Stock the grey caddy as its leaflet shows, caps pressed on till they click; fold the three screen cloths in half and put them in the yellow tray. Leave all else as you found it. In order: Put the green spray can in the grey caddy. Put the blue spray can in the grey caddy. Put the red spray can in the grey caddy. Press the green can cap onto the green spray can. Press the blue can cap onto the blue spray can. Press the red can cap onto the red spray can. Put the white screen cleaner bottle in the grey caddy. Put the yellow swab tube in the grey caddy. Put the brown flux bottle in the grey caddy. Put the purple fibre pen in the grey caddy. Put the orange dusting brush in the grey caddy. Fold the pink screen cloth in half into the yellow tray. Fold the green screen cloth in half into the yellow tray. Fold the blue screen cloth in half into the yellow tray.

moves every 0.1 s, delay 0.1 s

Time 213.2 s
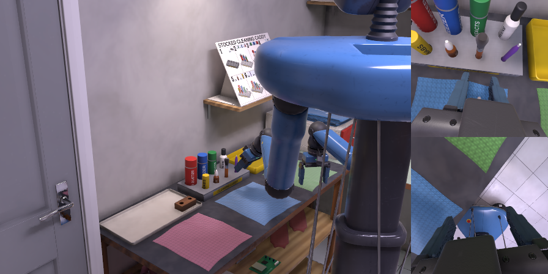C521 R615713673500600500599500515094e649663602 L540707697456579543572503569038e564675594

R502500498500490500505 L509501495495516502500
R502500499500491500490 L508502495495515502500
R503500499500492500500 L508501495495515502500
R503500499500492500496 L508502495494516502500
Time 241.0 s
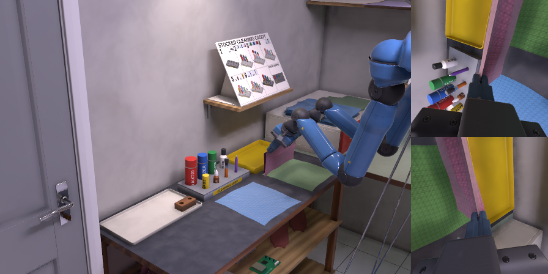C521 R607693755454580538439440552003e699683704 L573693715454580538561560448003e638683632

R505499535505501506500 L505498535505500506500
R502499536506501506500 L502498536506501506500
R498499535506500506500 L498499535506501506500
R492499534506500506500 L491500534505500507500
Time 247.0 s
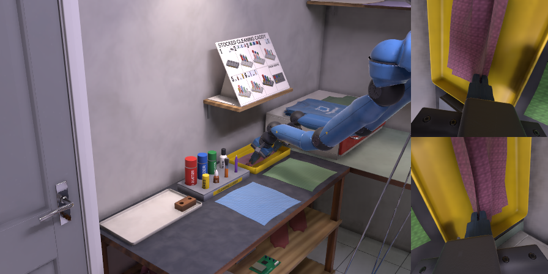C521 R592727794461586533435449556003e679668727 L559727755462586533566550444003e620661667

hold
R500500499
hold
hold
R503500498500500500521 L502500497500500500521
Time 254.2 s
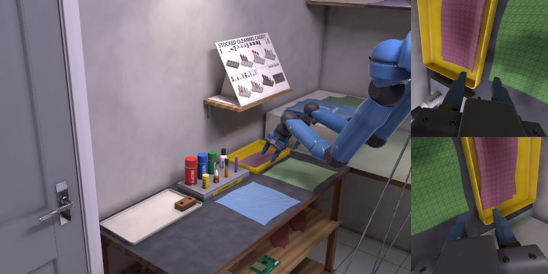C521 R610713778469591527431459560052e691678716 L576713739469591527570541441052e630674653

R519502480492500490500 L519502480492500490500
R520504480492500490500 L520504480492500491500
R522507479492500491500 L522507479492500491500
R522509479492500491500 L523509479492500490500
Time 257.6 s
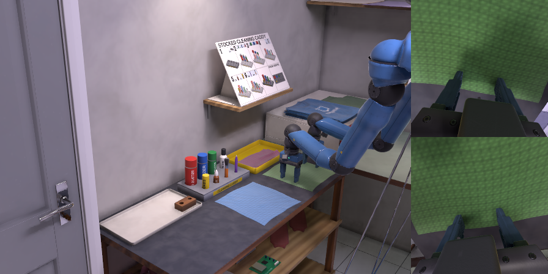C521 R632732758500600500424500565060e697681712 L599732718500600500577500436060e634678647

R500503500 L500504500
R500503500
hold
hold
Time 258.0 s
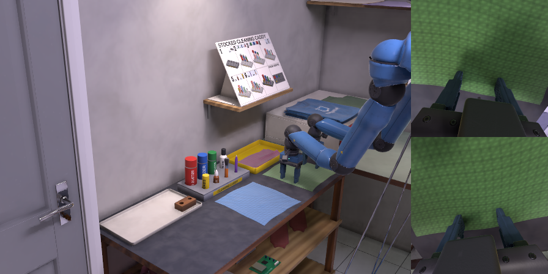C521 R632732758500600500424500565060e697681712 L599732718500600500577500436060e634677647

R500503500500500500495 L500504500500500500495
hold
hold
hold
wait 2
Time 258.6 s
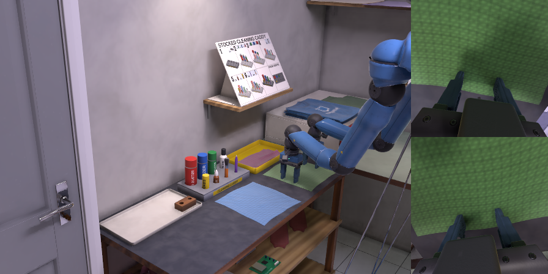C521 R632732758500600500424500565056e697681712 L599732718500600500577500436056e634678647

R499503500500500500494 L500504500500500499494
hold
hold
hold
R500503500499500500495 L500503500500500500494
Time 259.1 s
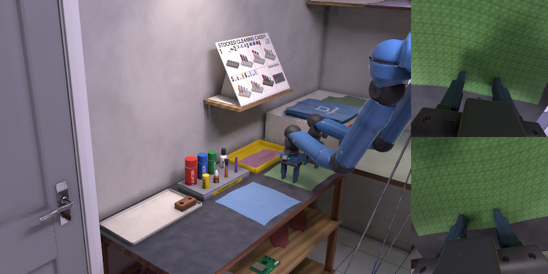C521 R632732758500600500424500565050e697681712 L599732718500600500577500436051e634678647

hold
hold
R500503500500500500497
hold
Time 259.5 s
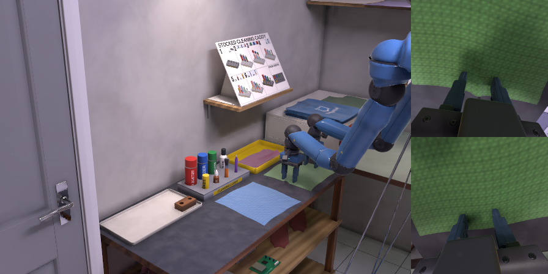C521 R632732758500600500424500565046e697681712 L599732718500600500577500436045e634678647

hold
R500503500500500500497 L500503499500500499495
hold
R500503500500500500497
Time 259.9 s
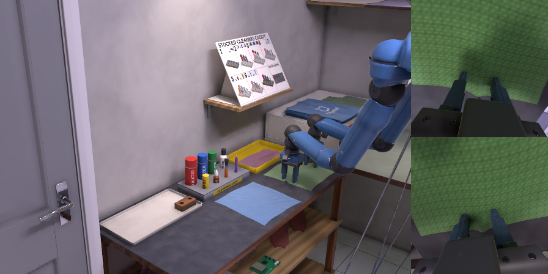C521 R632732758500600500424500565041e697681712 L599732718500600500577500436045e634678647

L500503500499500500500
hold
hold
R499503501499500500496 L500503499500500500494
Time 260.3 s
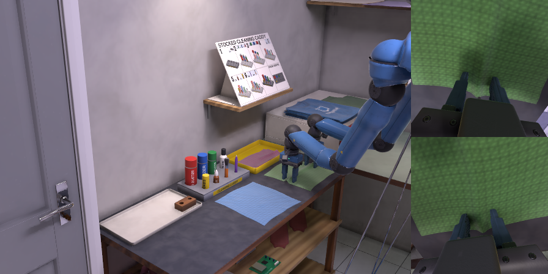C521 R632732758500600501424500565039e697681712 L599732718500600500577500436041e634677647

hold
hold
R500503500500500500495 L500503500500500499495
hold
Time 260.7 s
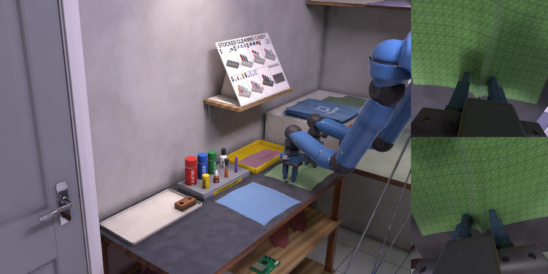C521 R632732758500600500424500565035e697681712 L599732718500600500577500436035e634678647

hold
R500502500500500500494 L500503500500500500494
hold
hold
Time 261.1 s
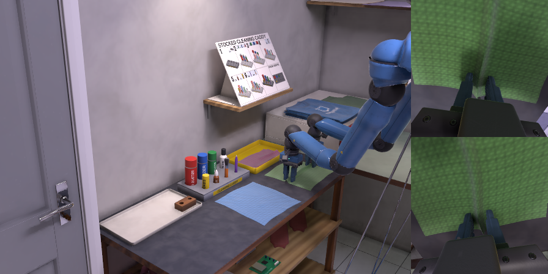C521 R632732758500600500424500565025e697681712 L599732718500600500577500436025e634678647

R500502500499500500495 L500503499499500499495
hold
R500502500500500500497 L500503500500500500500
R500502500500500500494 L500503499500500500494
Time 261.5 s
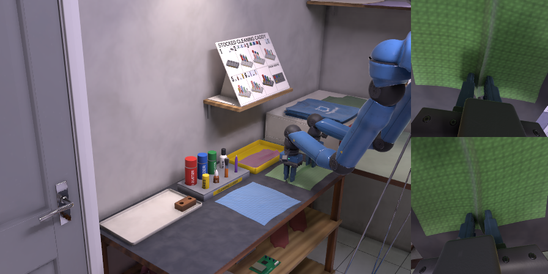C521 R632732758500600500424500565021e697681712 L599732718500600500577500436021e634677647

hold
R500502500500500500495 L500503499500500499495
hold
R500502500500500500497 L500503499500500500497
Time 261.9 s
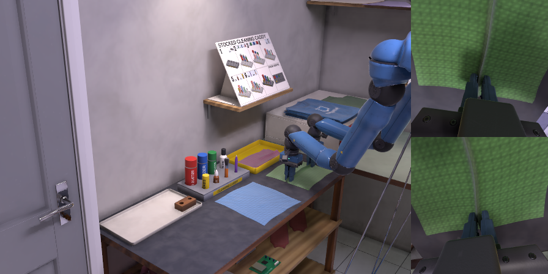C521 R632732758500600500424500565011e697681712 L599732718500600500577500436011e634678647

hold
R500502500500500500497 L501502499499500500497
hold
R500502500499500500505 L500502500500500499505
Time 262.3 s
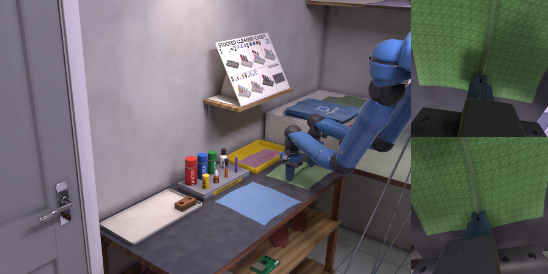C521 R632732758500600500424500565003e697681712 L599732718500600500577500436003e634678647

R500502500499500500495 L500502500500500499495
hold
hold
hold
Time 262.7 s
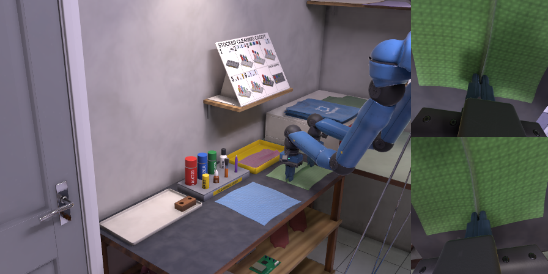C521 R632732758500600500424500565003e697681712 L599732718500600500577500436005e634678647

hold
hold
hold
hold
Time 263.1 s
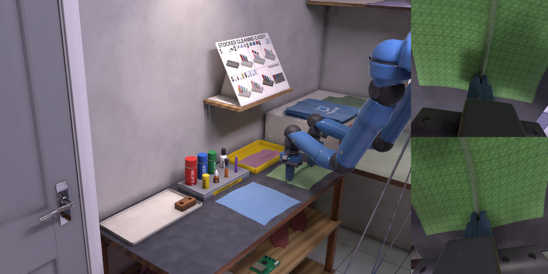C521 R632732758500600500424500565003e697681712 L599732718500600500577500436003e634678647

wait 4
R500500500 L500500500
R501497500 L500498500
R501493500 L500493499
R500489500 L500489499
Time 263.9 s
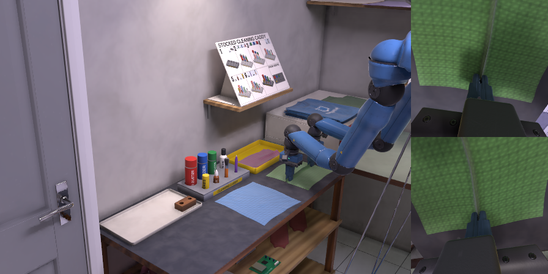C521 R632732758500600500424500565002e697681712 L599732718500600500577500436002e634678647

R500485500 L500485500
R500481500 L500481500
R500478500501500500500 L500478500500500501500
R500475500502500501500 L500476501501500502500
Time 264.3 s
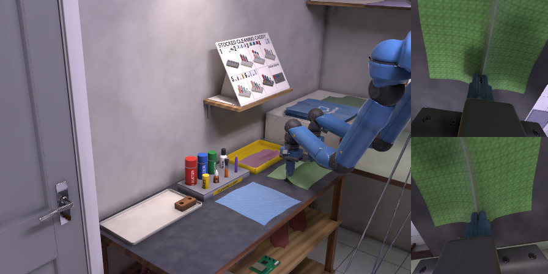C521 R632724758499600500424500565002e696681712 L599725718500600500577500436002e634677647

R500473501503500504500 L500473502503500504500
R500471502505500506500 L499471502505501506500
R500473503506500507500 L499473502506501507500
R499476503507500508500 L499476503506500508500
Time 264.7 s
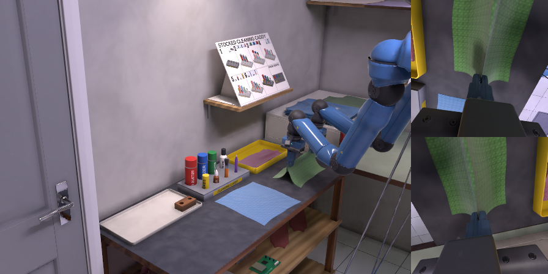C521 R632712759493600506424491565002e697681712 L598712719493600506576509436002e635678647

R499478503507500508500 L499478503507500509500
R499479503507500508500 L499479503507500509500
R499478503507500508500 L498478503507500508500
R499478504507500508500 L498478504507500508500
